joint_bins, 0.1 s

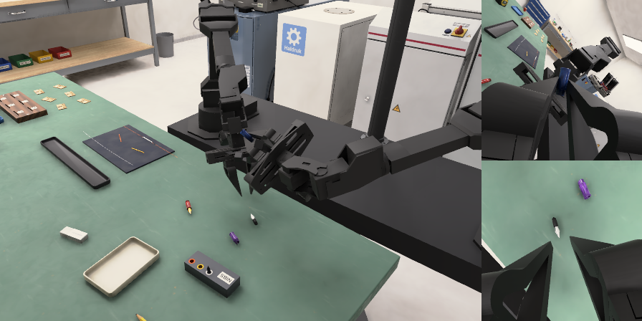R joints 49 18 97 9 42 168, 375 -77 68, 19 37 -91, 83 -55 -5, 22. L joints 39 35 70 91 68 110, 399 -43 224, -29 -95 -8, -79 20 57, 11. Camera 920 371 587, -65 -55 -53, -65 76 0

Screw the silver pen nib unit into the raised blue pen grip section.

129 132 128 129 123 126 85 128 128 128 128 128 128 27
